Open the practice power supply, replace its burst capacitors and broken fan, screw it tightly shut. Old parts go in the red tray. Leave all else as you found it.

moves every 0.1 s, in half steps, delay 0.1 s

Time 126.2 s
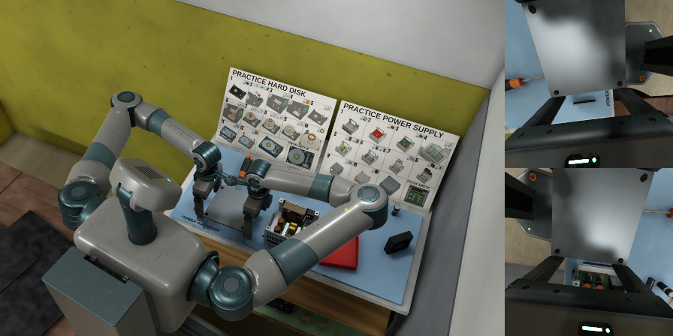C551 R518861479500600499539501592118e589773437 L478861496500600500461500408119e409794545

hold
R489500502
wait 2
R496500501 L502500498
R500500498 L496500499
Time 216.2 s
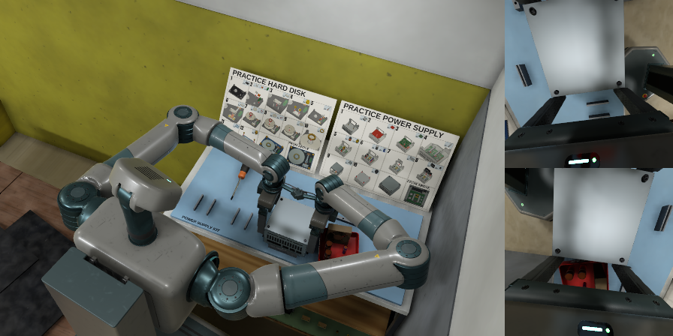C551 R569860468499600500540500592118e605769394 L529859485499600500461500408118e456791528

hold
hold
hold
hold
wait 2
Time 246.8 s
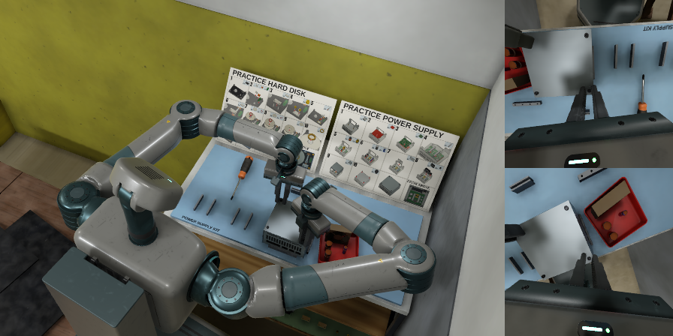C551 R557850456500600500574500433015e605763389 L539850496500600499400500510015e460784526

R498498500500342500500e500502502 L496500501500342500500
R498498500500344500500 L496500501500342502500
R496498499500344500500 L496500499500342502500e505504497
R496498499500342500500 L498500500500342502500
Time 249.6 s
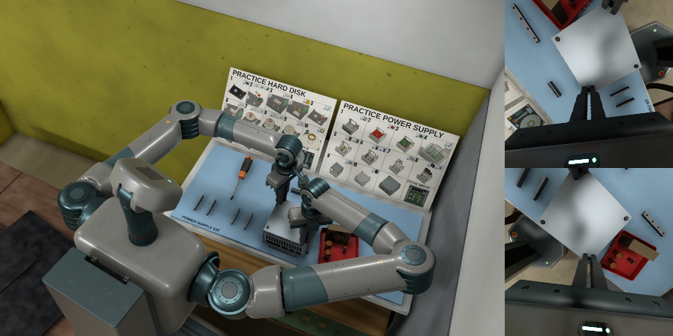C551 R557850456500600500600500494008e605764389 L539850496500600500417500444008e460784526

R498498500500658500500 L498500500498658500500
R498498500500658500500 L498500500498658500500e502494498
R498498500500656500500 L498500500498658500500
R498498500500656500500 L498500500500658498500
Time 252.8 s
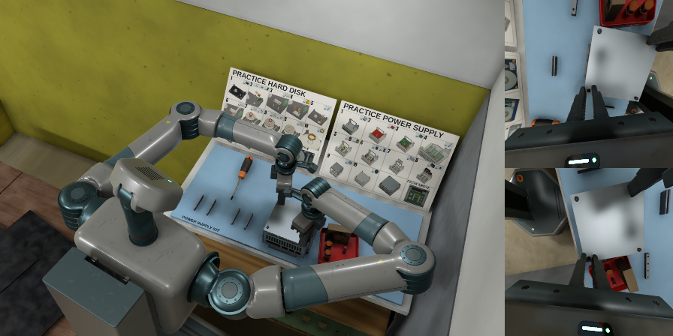C551 R557850456499600500551501586015e605764389 L540850496500600499512499401015e459785526

R496498499500342500500e499502506 L496500499500342502500
R498498500500342500500 L496500499500342500500
R498498500500348500500e499498504 L496500499500348500500e502504498
R498498500500368500500 L496500499500370500500
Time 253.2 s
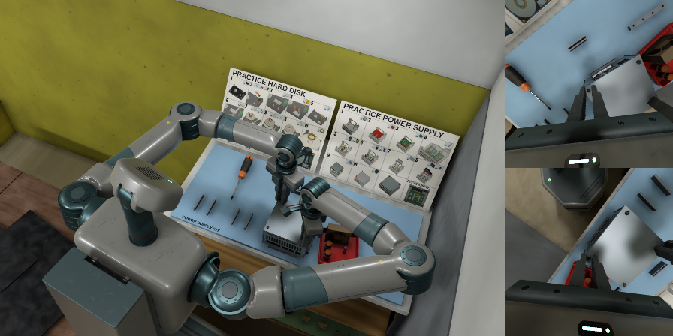C551 R557850456500600499469500595015e605765389 L539850497500600500582500443014e459786526

R498498500502402500500 L496500497500402502500
R496498499502460500500 L496498497500460500500
R496498499500520500485 L496498497500520500485
R496498499500578500500e500500502 L496500499500578500500
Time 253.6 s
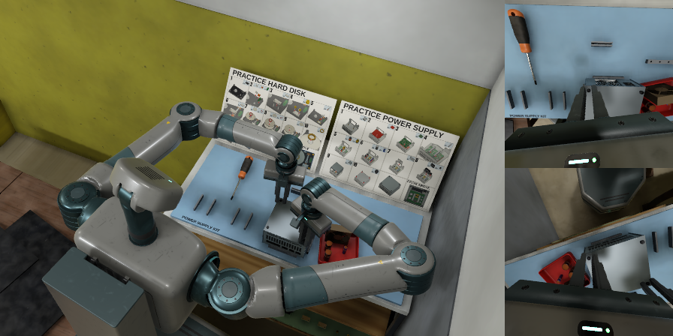C551 R557850456500600500438500579010e605765389 L539850496500600500597500474013e459786526

R498498500500620498500 L496500497498620500500
R498498500500644498500e500496502 L498500500498642500500
R498498500500654500500 L498500498498654500500
R498498500500656500500e500496502 L498500500500656500500e504494501
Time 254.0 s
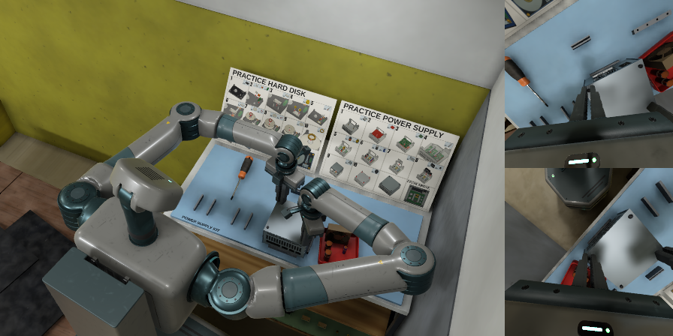C551 R557850456500600500502500600008e605764389 L539850496500600500559500419008e460786526

R498498500500656500500 L498500500500658500500
R496498499500656500500 L498500500500658500500
R496498499500658500500e500496502 L496500499500658500500
R498498500500658500500 L498500500500658500500
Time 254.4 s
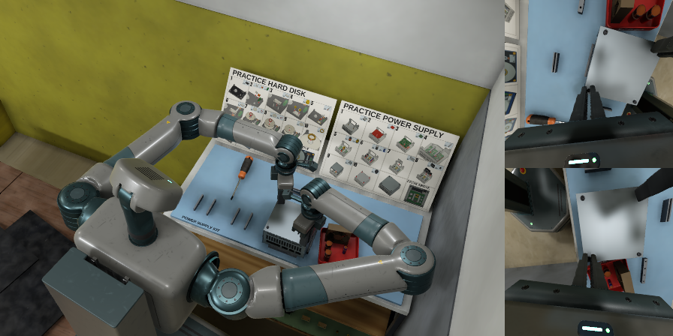C551 R557850456500600500576500565008e605764389 L539850496500600500479500402008e460785526

R498498500500658500500 L498500500498658500500e502494498
R498498500500658500500 L498500500498658500500
R498498500500658500500e497496506 L498500500498658500500
R498498500500658500500 L498500500500658498500
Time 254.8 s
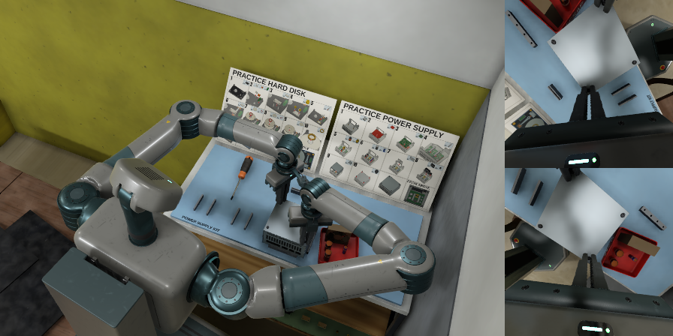C551 R557850456500600500599500486008e605764389 L539850496500600500413499451008e460784526

R498498500500658500500 L498500500498658498500
R498498500500658500500e500496502 L498500500498658498500e502498502
R498498500500658500500 L498500500498658500500
R498498500500658500500 L498500500500658500500
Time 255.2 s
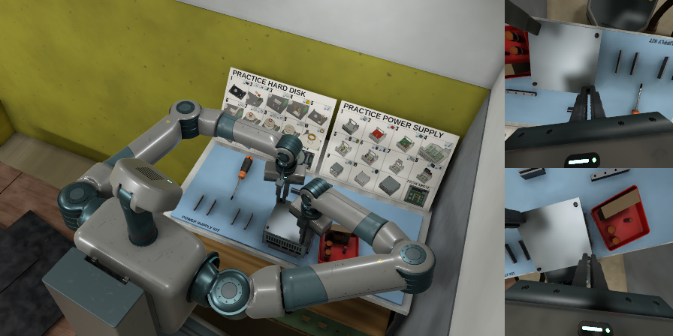C551 R557850456500600500555500416008e605763389 L539850496500600500406500533008e460784526

R498498500500658500500e500500502 L498500500500658500500
R498498500500650500500 L498500500500652498500
R498498500500628500500 L498500500498630498500
R498498500500600500500e497496506 L498500500498600500500
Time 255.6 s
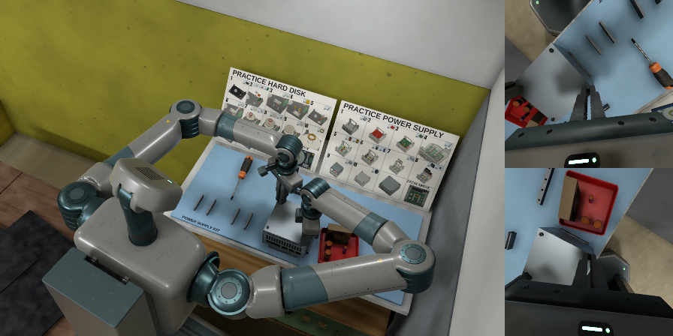C551 R557850456500600500478500402008e605763389 L539850496500600500459500591008e460784526

R498498500500562500500 L498500500500562500500
L498500500500532500500
hold
hold
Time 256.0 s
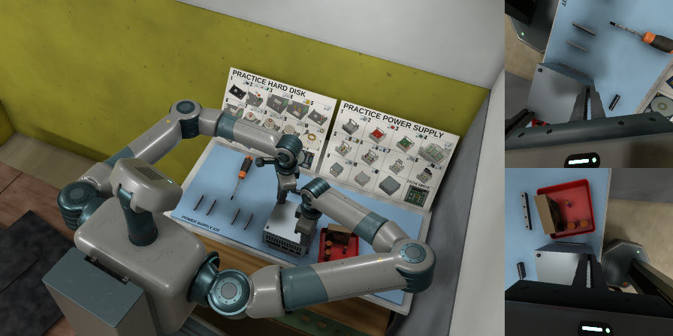C551 R557850456500600500453500412008e605762389 L539850496500600500485500599008e460784526

hold
hold
R496498499500500500510 L498500500500500500510
hold
hold
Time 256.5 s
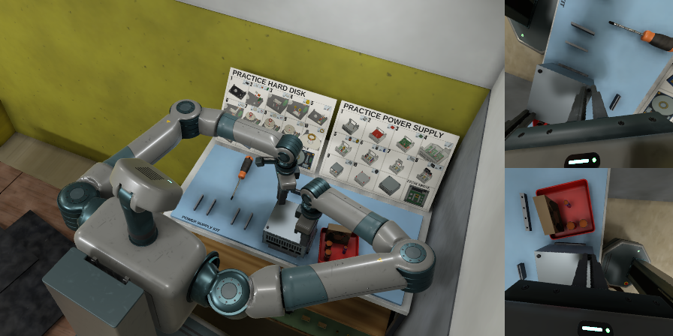C551 R557850456500600500453500412018e605762389 L539850496500600500486500599017e460784526

hold
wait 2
R498478500500498500500 L496478499500496498500
R500460500500492500500e496494497 L496460497500490498500e500474500
R508458503500472500500e497484491 L495458493500470500500e502472500
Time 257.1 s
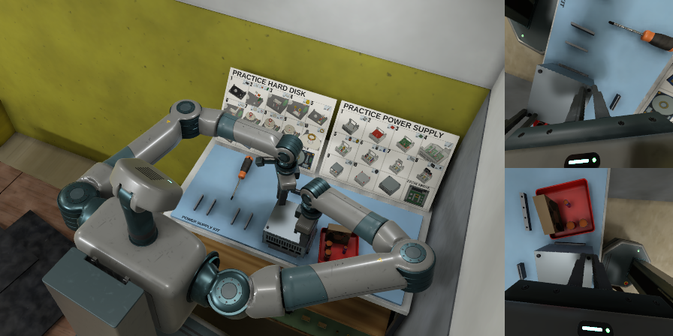C551 R557849456499600500453499412018e605761389 L539849496500600500485500599018e459782526

R515472507500446500500 L492472489500444500500e502482498
R524486512500414500500e498494498 L491486482500414500500e505492497
R532496515500390500497 L489496478500388500497e502500498
R536498518500374500500e500504500 L488498476500372500500e502500498
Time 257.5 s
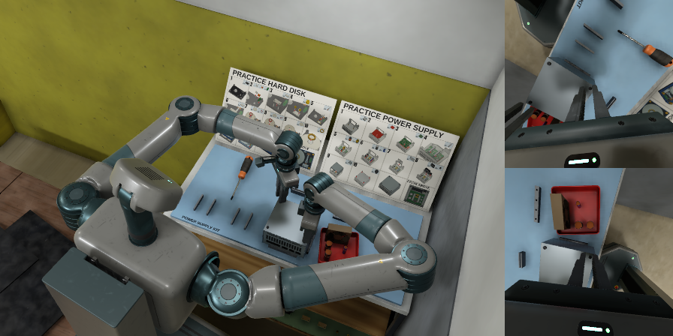C551 R560845457499600500482500402018e605760387 L539845495500600500456500590018e459780526

R535498520500366498500e504516499 L486498473500364500500e504500501
R533498522502360498500e501514504 L484498471500360500500e504500499
R528498525502356498500 L484498471500358502500e505502497
R524498528500354500500e503502509 L486498471500356502500e505502497
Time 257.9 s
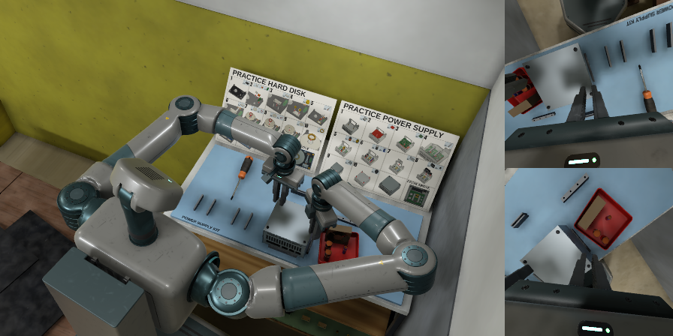C551 R565845460500600500551500414015e605762387 L537845491500600500407500538015e459779526

R517498531500354500500e498508524 L486498471500354502500e506502499
R515500533500354500500e498512526 L484500471500352500500e506502499
R513498533500354500500e497512528 L484498471500352500500e506500499
R513498534500352498500e497508530 L484498471500352500500e506500499
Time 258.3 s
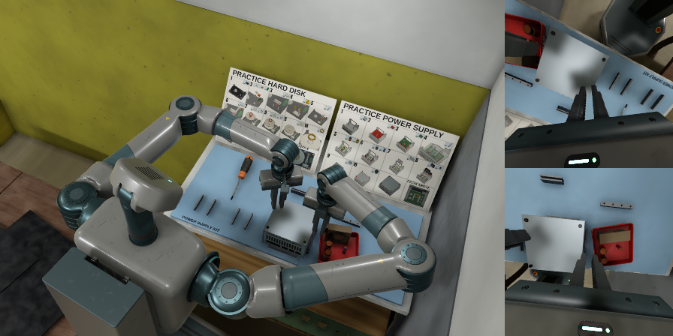C551 R569845465499600500597501475015e605763390 L535845486500600500408500461015e460779526

R511498534502352498500e497508530 L486498471500354502500e503500494
R509498534502352500500e497508530 L486498471500354502500e505500493
R506498535500354500500e497508530 L486498471500354502500e507500495
R502498537500354500500e494506538 L484498471500352500500e506500499
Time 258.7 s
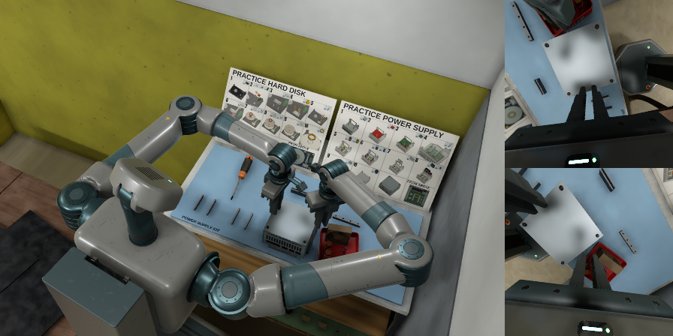C551 R571845471499600500586501551015e604764395 L533845482500600500462500407015e460779526

R496498540500354500500e494508539 L484498471500352500500e506500499
R491498541502354500500e493508541 L484498471500354500500e503500494
R487498542502358500500e491508543 L484498471500354500500e509498497
R485498540502364500500e491506543 L487498469500354502500
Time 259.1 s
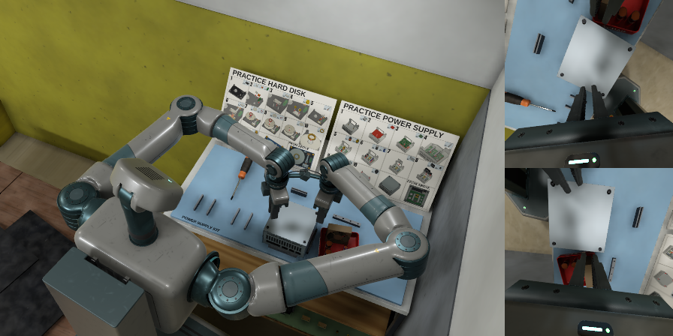C551 R571845477499600499524501597015e603764401 L531845478500600500539500408015e461778525

R484498536502382500500 L487498469500352502500
R485500530502402500500 L486498471500352500500
R491512521502434498500 L484498471500354500500
R492524511500460498500 L484498471500358500500
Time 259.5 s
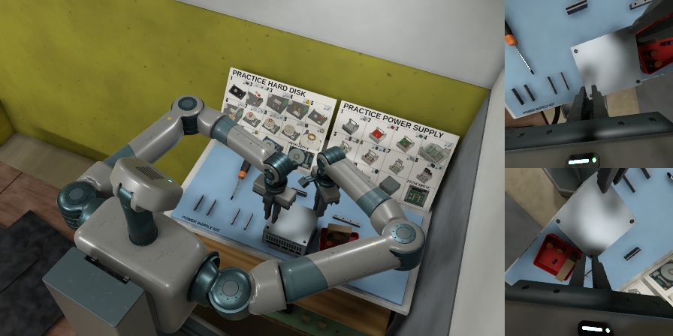C551 R569845482499600499463500593015e602766406 L530845473500600500593500463015e462778524

R495530503 L488498476500374500500
R498526502 L489500478500396500500
R498516500 L492512487500428500500
R498508500 L493524491500458500500
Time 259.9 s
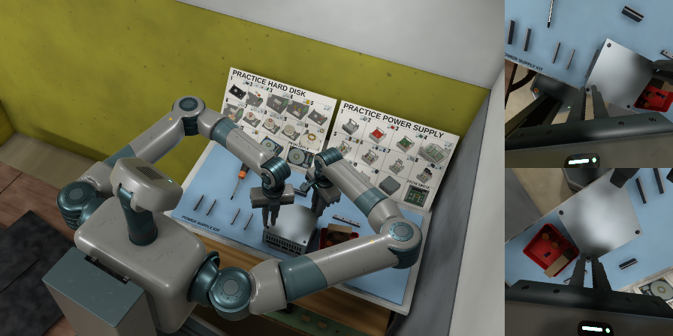C551 R569850484500600499452501588015e602768407 L528845469500600500596500528015e463778524

L495530495
L496528497e500514500
hold
hold
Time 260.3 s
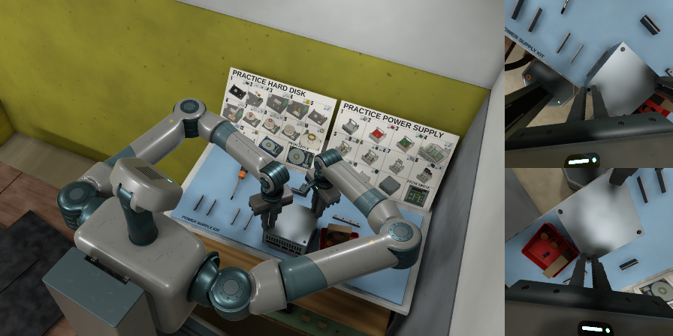C551 R569850484500600500452500587015e602768407 L528850469500600500591500540015e463780524

hold
L498500500
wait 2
R496500499500500500485 L498500500500500500485
hold
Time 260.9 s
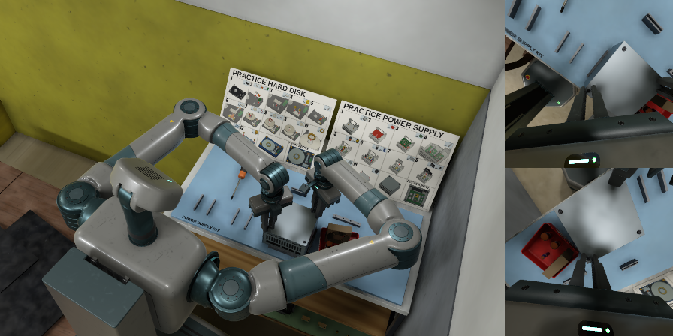C551 R569850484500600500452500587012e602768407 L528850469500600500592500540014e463780524

R496500499
hold
R496500499500510500500 L498500500500510500500
R496498499500532500500e500498500 L498498500500532500500
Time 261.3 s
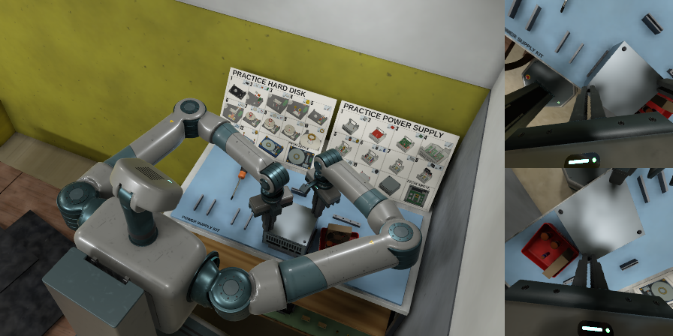C551 R569850483500600500452500588008e602768407 L528850469500600500592500540008e463780523

R496498499500566500500 L498498500500564500500
R496498499500602500500e497490504 L498498500498602498500
R496498499500630500500 L498498500498630498500
R496498499500646500500 L498498500498648498500
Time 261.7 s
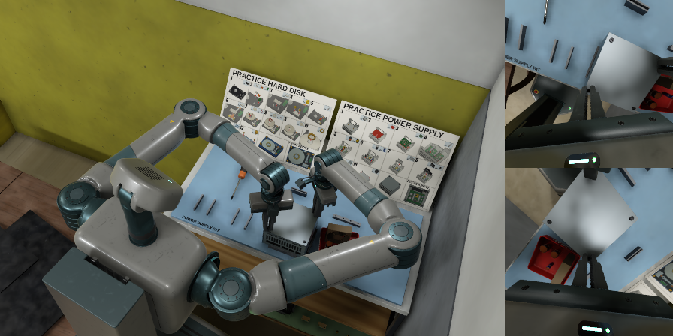C551 R569850484500600500495500600008e602767407 L527850469500600500600500496008e463780524

R496498499500654500500e500496502 L498498500500654500500e500500500
R496498499500658500500 L498498500500658500500
R496498499500658500500e497492506 L498498500500658500500
R496498499500658500500 L498498500500658500500
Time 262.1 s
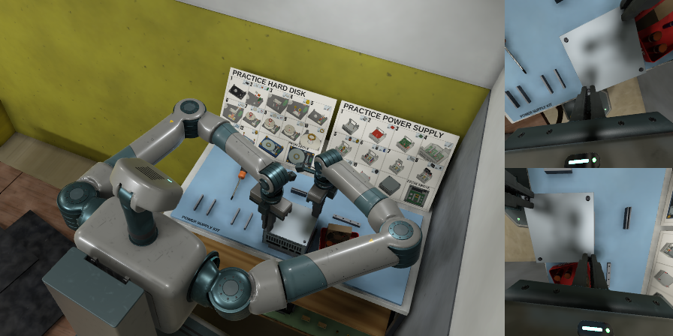C551 R569850484500600500570500571008e602766407 L527850469500600500564500424008e463780524

R496498499500658500500 L498498500500658500500
R496498499500658500500e497492506 L498498500498658500500e500500500
R496498499500658500500 L500498500498658500500
R496498499500658500500 L500498498498658500500
